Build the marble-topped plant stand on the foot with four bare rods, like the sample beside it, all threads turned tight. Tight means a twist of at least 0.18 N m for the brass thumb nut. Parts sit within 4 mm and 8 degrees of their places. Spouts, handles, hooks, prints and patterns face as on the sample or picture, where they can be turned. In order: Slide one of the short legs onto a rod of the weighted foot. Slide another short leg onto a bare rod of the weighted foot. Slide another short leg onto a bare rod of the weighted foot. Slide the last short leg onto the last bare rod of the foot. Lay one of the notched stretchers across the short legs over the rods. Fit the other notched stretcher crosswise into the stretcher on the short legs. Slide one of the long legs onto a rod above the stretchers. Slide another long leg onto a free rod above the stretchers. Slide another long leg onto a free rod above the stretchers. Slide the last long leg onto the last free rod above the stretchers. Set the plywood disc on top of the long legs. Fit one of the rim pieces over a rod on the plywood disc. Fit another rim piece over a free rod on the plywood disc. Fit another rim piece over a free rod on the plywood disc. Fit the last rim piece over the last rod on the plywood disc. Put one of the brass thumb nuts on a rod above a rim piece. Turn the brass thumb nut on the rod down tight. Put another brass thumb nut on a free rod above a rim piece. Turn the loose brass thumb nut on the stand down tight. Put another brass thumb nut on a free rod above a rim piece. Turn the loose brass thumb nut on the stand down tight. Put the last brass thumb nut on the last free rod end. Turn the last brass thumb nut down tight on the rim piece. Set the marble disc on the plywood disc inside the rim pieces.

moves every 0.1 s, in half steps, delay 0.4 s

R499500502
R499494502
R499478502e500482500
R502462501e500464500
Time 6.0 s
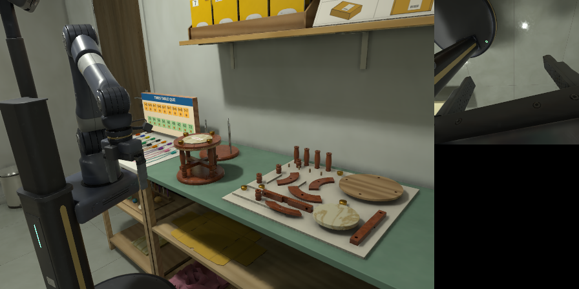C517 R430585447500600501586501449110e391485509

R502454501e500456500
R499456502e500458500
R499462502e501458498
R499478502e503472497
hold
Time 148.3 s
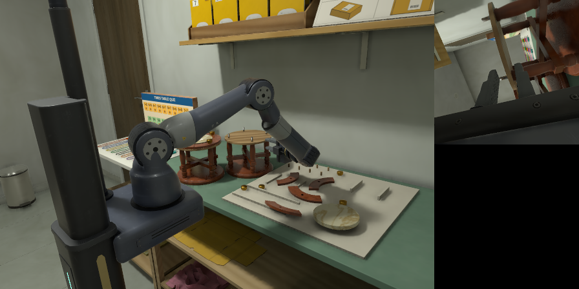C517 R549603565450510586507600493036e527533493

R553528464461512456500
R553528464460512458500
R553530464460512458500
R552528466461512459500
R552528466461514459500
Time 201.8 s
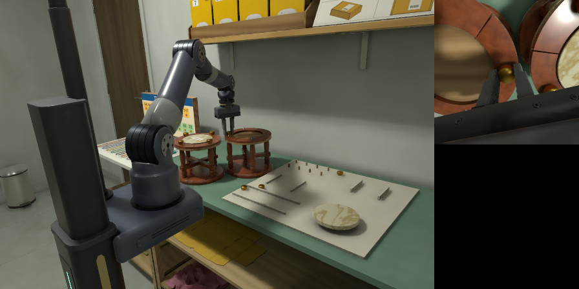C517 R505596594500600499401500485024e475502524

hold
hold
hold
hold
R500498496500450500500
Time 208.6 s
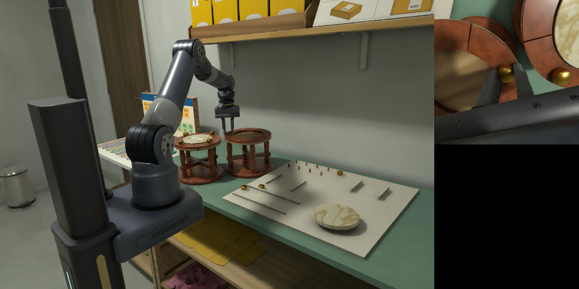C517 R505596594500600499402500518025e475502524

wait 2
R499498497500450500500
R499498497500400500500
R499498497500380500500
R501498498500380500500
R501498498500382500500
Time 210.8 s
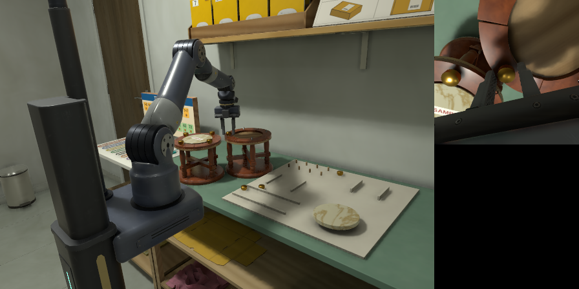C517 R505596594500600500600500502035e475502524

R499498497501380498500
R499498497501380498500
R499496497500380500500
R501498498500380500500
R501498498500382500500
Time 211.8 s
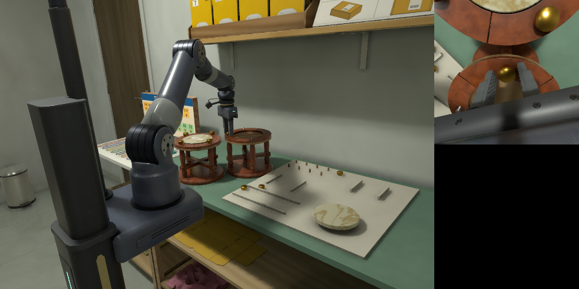C517 R505596594500600499437501578035e475502524

hold
hold
hold
R499498497500548500500
R499498497500598500500
R500498496500618500500
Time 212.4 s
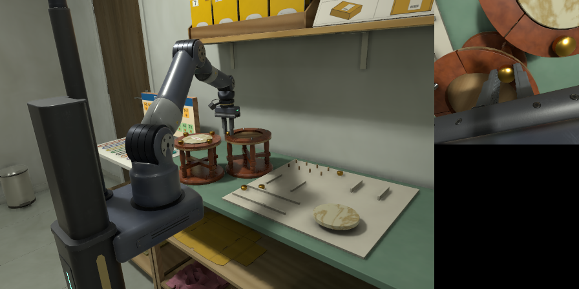C517 R505596594500600499418500558024e475502524

R500498496501620498500
R500498496500622500500
R500498496500620500500
R500498496500620500500
R500498496500620500500
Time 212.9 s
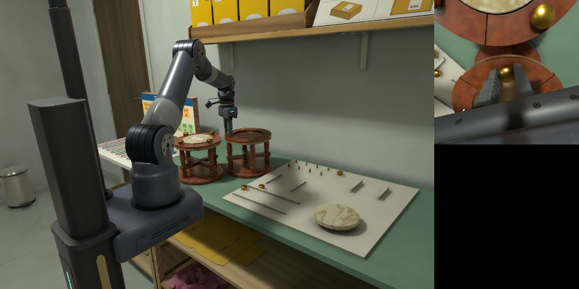C517 R505596594500600499484501599024e475502524

R500498496500620500500
R500498496500620500500
R500498496500620500500
R500498496500620500500
R500498496500620500500
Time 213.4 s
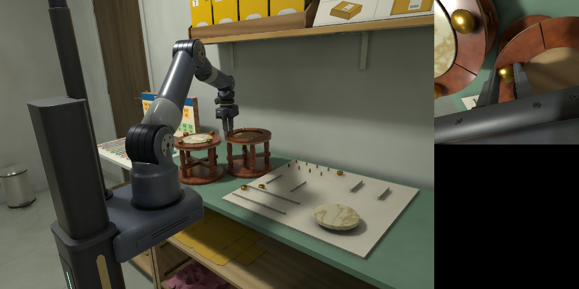C517 R505596594500600499588501548024e475502524

R500498496500620500500
R500498496500622500500
R500498496500622500500
R500498496500620500500
R500498496500620500500
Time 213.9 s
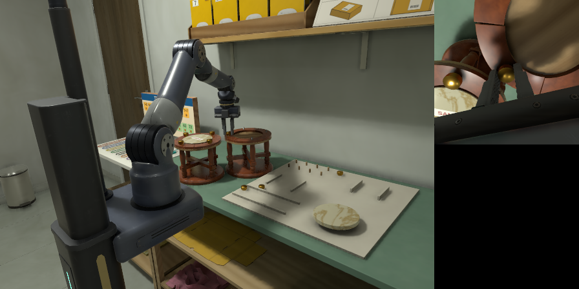C517 R505597594500600499587500451024e475502524

R500498496500618500500
R499498497500620500500
R499498497500622500500
R499498497500622500500
R500498496500620500500
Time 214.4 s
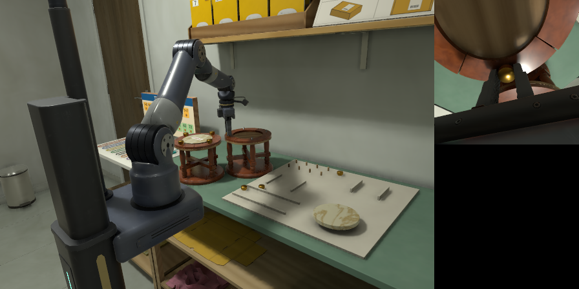C517 R505597594500600499484499401024e475502524

R500498496500622500500
R500498496500620500500
R499498497500614500500
R499498497500578500500
R499498497500538500511
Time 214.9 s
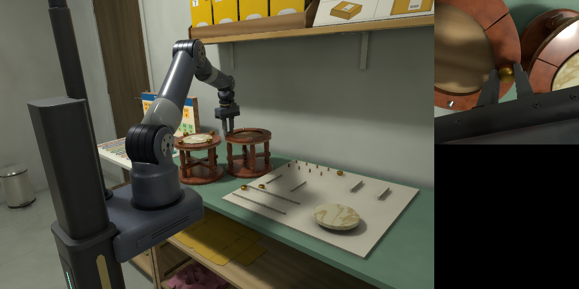C517 R505597594500600499408500462024e475502524

R499498497500514500500
hold
hold
hold
hold
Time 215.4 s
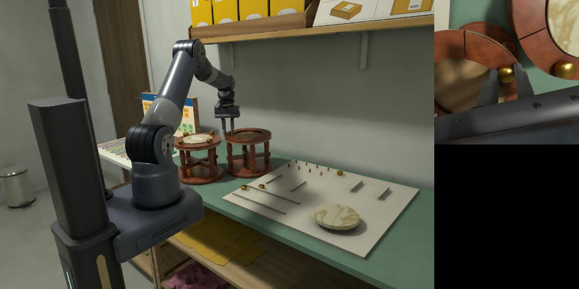C517 R505597594500600499402500521035e475502524

R502498497500452500500
R502498497500402500500
R499498497500380500500
R499498497500378500500
R499498497500380500500
R499498497500380500500
R499498497500380500500
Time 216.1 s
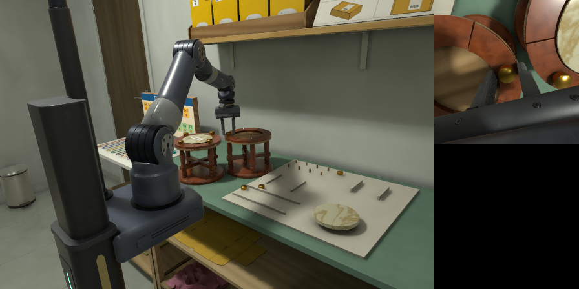C517 R505597594500600499403500475035e475502524

R499498497500380500500
R500498496500382500500
R500498496500378500500
R501498498500380500500
R501498498500380500500
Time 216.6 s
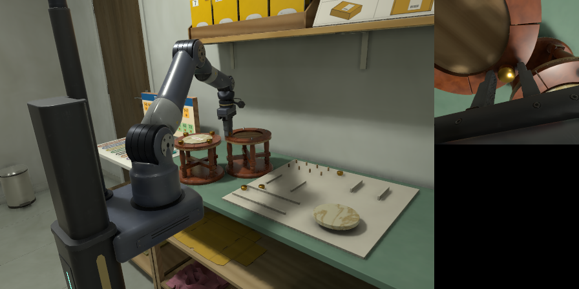C517 R505597594500600499480499402035e475502524

R499498497500380500500
R499498497500380500500
R499498497500380500500
R500498496500378500500
R500498496500380500500
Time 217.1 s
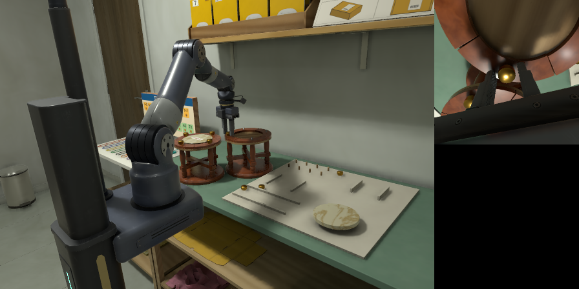C517 R505597594500600500586500448035e475502524

R499498497500380500500
R499498497498380499500
R499498497500378500500
R499498497500380500500
R501498498500380500500
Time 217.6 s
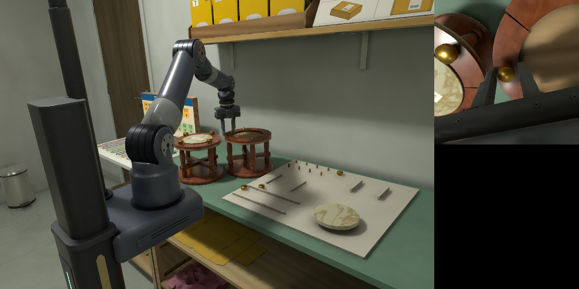C517 R505597594500600500590500544035e475502524

R499498497500380500500
R499498497500380500500
R499496497501378498500
R501498498502388501465
R500498496500422500500
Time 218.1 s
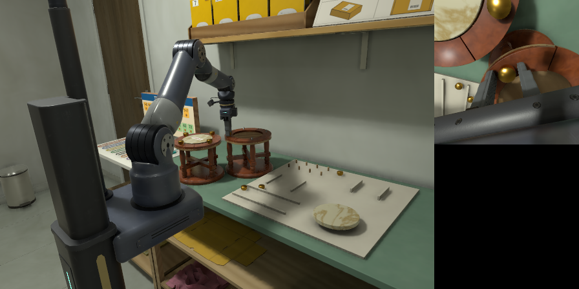C517 R505597594500600499499501600035e475502524

R500498496500462500500
R499496497500484500500
hold
hold
hold
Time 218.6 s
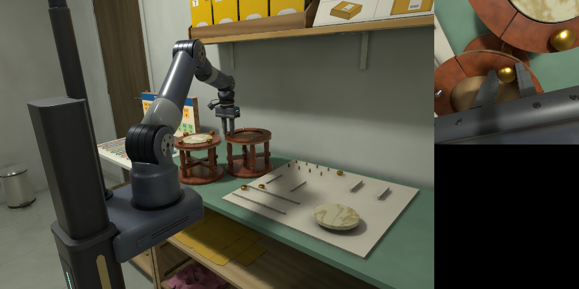C517 R505597594500600499420501561025e475502524

hold
R499498497500550500500
R499498497500600500500
R499498497502618501500
R499498497502620501500
R499498497500622500500
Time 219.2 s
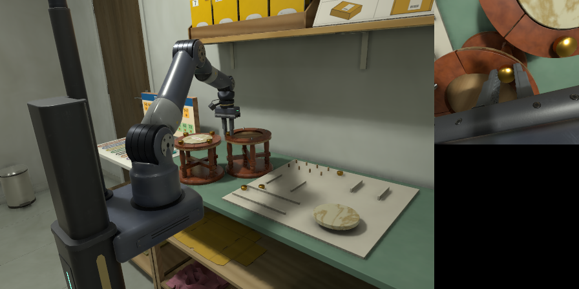C517 R505597594500600499427501568024e475502524

R499498497500622500500
R499498497501622498500
R499498497501620498500
R499498497501620498500
R499498497503620499500
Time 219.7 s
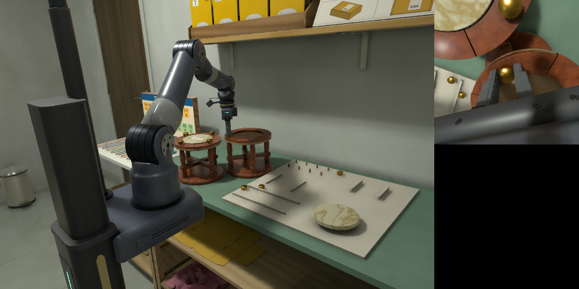C517 R505597594500600499529501596024e475502524

R499498497501620498500
R499498497500620500500
R499498497501620498500
R499498497501620498500
R499498497500620500500
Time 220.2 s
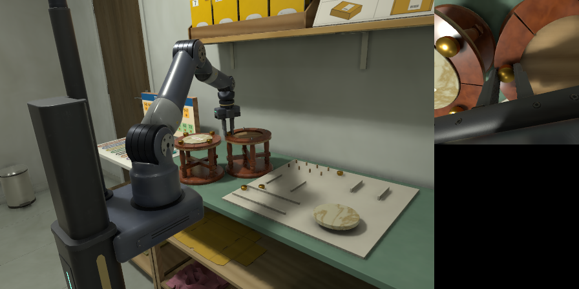C517 R505597594500600499599500515024e475502524

R499498497500620500500
R499498497501620498500
R499498497500622500500
R499498497500622500500
R499498497500620500500
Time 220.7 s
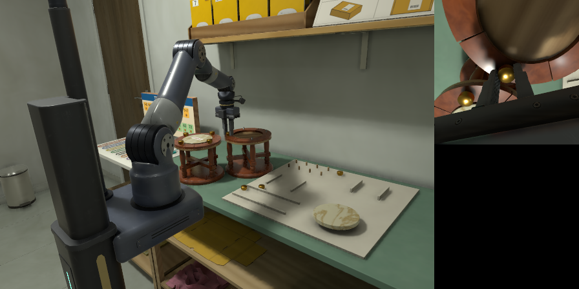C517 R505597594500600499557500418024e475502524

R499498497500620500500
R499498497500622500500
R500498496500620500500
R500498496500620500500
R500498496500620500500
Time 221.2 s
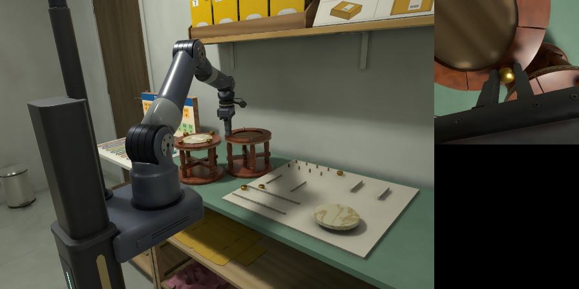C517 R505597594500600499451499413024e475502524

R499498497500614500500
R499498497500580500500
R499498497500540500511
R499498497500514500500
hold
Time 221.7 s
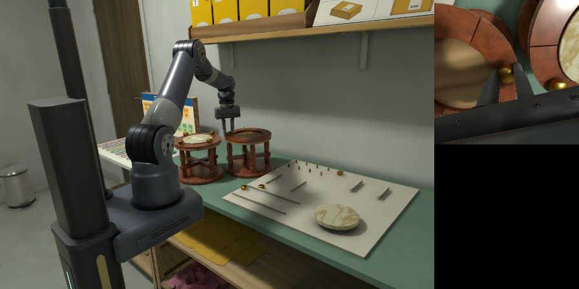C517 R505597594500600499400500504024e475502524

hold
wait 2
R500496496500450500500
R500496496500400500500
R501498498500382500500
R501500498500380500500
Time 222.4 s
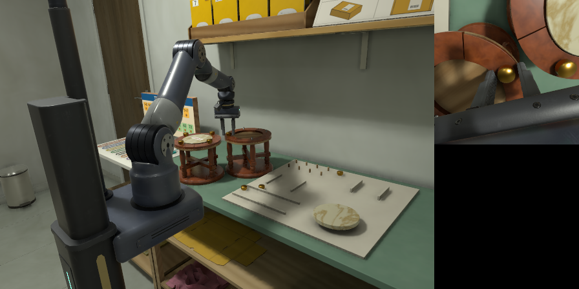C517 R505597594500600499402500522035e475502524

R499498497500380500500
R499496497502378501500
R499498497502380501500
R500498496500380500500
R500498496500380500500
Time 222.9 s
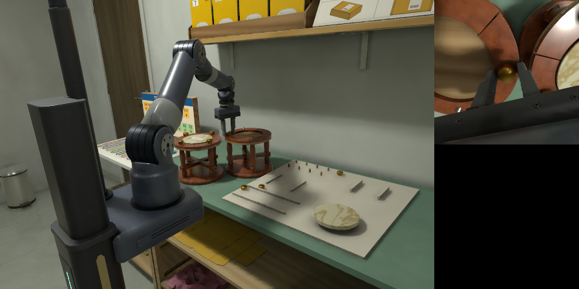C517 R505597594500600499431499428035e475502524

R499498497500378500500
R499498497500380500500
R499498497500380500500
R501498498500382500500
R501498498500380500500
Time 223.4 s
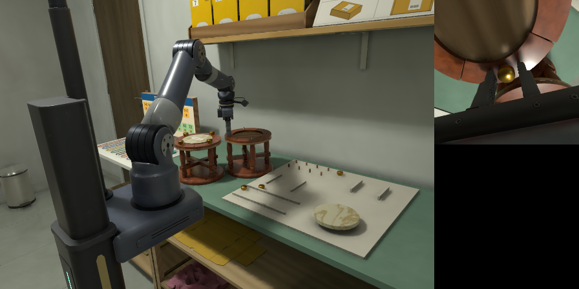C517 R505597594500600499524500403035e475502524

R499498497500378500500
R500498496500382500500
R500498496500382500500
R499498497500380500500
R499498497500378500500
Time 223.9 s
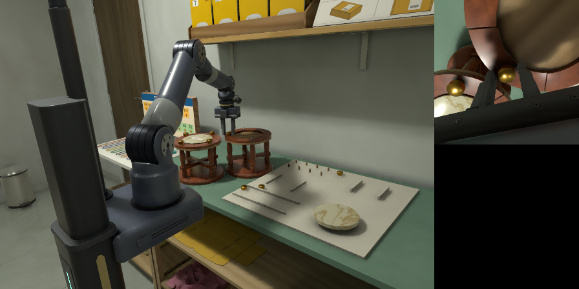C517 R505597594500600499598500480035e475502524

R499498497501378498500
R499498497500380500500
R499498497500380500500
R501498498500378500500
R502498497500380500500
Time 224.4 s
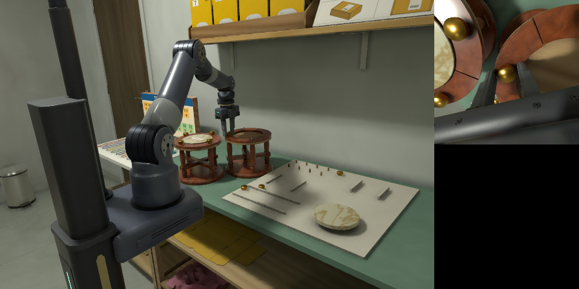C517 R505597594500600499552501586035e475502524

R500498496500382500500
R499498497500388500465
R499498497500422500500
R499498497500462500500
R499498497502486501500
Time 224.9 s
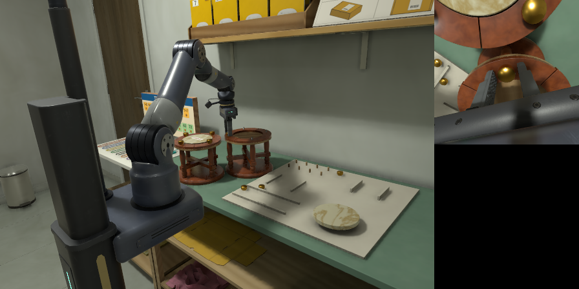C517 R505597594500600499455501589035e475502524

hold
hold
hold
R499498497500500500500
hold
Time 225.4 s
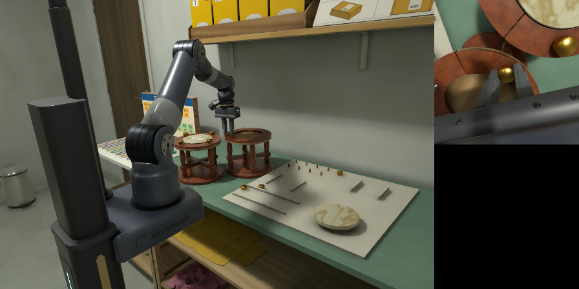C517 R505597594500600499418500557024e475502524

hold
R499498497500550500500
R499498497500600500500
R499498497500620500500
R499498497500620500500
R499498497502620501500
R499498497502620501500
R499498497500620500500
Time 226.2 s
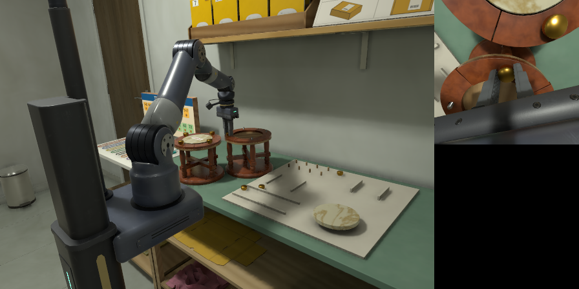C517 R505597594500600499463501593024e475502524

R499498497500620500500
R499498497501620498500
R499498497501620498500
R499498497501620498500
R499498497503620499500
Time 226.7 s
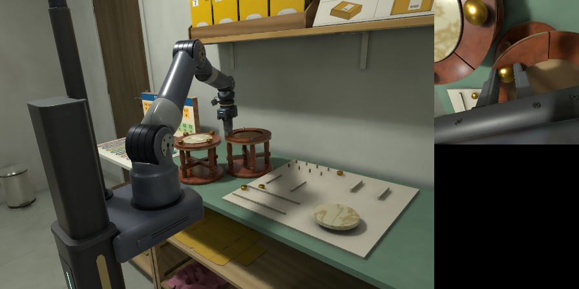C517 R505597594500600499575501566024e475502524

R499498497503622499500
R499498497500616500500
R499498497500474500500
hold
hold
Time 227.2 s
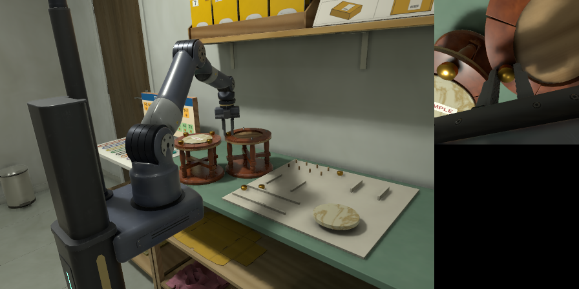C517 R505597594500600500596500473024e475502524

hold
hold
R499498497500498500515
hold
hold
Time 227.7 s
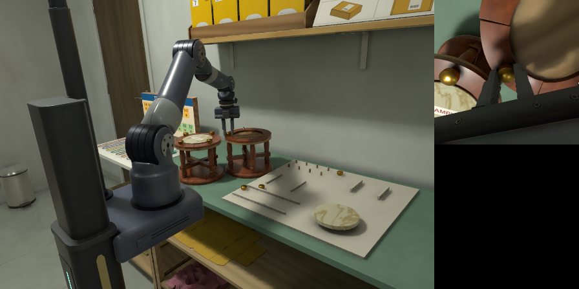C517 R505597594500600500599500483024e475502524

hold
hold
hold
R502482497
R506464494503502499500
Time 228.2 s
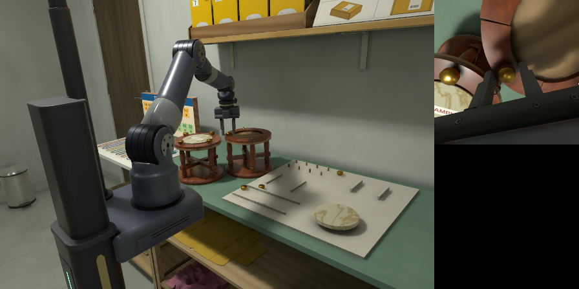C517 R505597594500600499599500484039e475502524

R528454488506506497500
R555456477507512495500
R592470465514518492500
R619486458519524488503
R632500452520526486500
R632510452521526487500
R633518450521526487500
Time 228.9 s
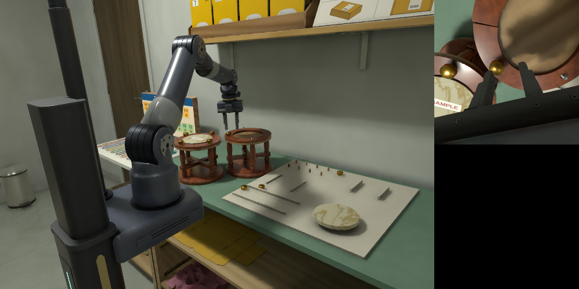C517 R513588591503600504597498478039e478497518

R632524452520526486500
R632530452520528486500
R629534452520528486500
R629538452520526486500
R627542453520524486500
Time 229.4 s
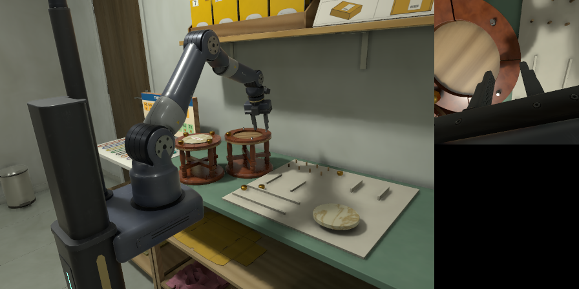C517 R549591579517596520589494454042e491497509

R626548455521526487500
R621554455520524486500
R617562457520524486500
R609570459519522488500
R593582466515520490500
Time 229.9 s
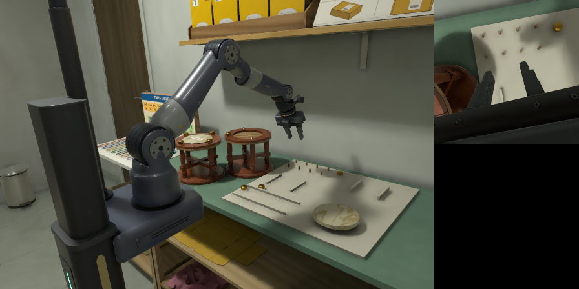C517 R584601567535589531574494433042e507508504

R573586473512516491500
R544572484
R517548494502504497500
R502524501501502498500
hold
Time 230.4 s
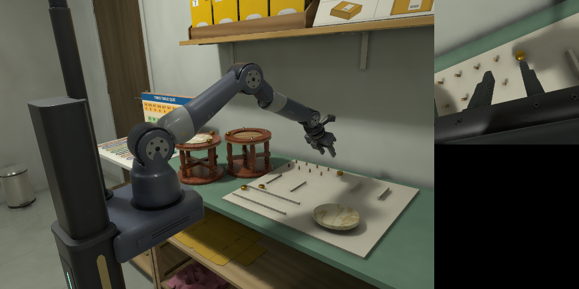C517 R613620556550579535558499419042e523531501

hold
hold
hold
hold
hold
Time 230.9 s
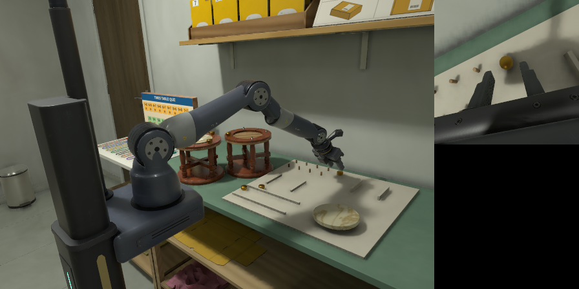C517 R617630555553577536556500417042e525537501

R497500501
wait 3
R507510504
R515520511
R520528514
R520526514
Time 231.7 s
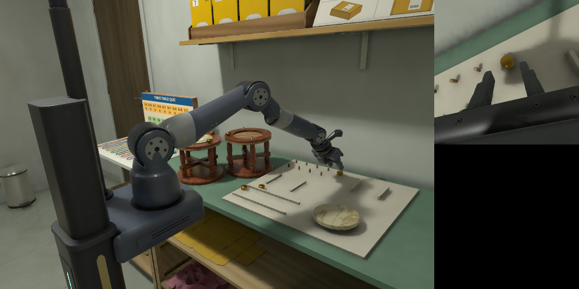C517 R617630555553577536556500417042e524537501

R517524510
R514518508
R507510504
hold
hold
